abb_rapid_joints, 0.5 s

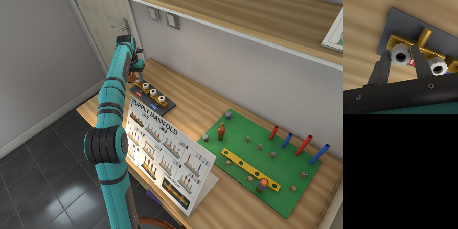R joints -51 28 64 0 87 -166, 610 682 82, 0 0 -100, 61 -79 0, 37. Base. Camera 269 -177 833, 32 54 -78, 76 -64 -13
MoveAbsJ [-51.2,28.4,64.3,0.0,87.2,-166.5], vmax, fine, tool0;
g_MoveTo 37.1;
Set_base [0.0,0.0,0.0];

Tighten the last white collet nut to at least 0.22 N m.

MoveAbsJ [-51.1,28.4,64.2,0.1,87.2,-150.0], vmax, fine, tool0;
g_MoveTo 23.7;
